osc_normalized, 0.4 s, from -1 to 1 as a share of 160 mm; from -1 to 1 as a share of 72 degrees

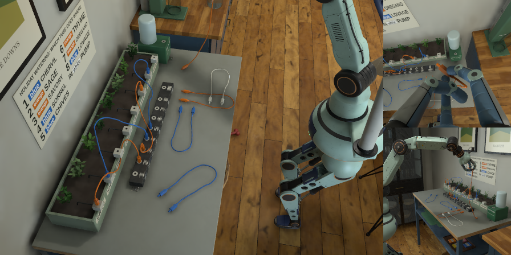R 614 -294 1277, 71 5 -70, -42 -77 -48, 16, tips 0 26 102, 10 2 144, -12 3 144. Base. Camera 417 1136 2072, 11 -63 -77, -98 -18 1

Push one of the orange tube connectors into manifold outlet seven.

[0.184, 0.321, 0.025, -0.197, 0.079, 0.045, 0.98, 0.000, 0.000, 0.000, 0.000, 0.000, 0.000, 0.000, 0.000, 0.000, 0.000, 0.000, 0.000]
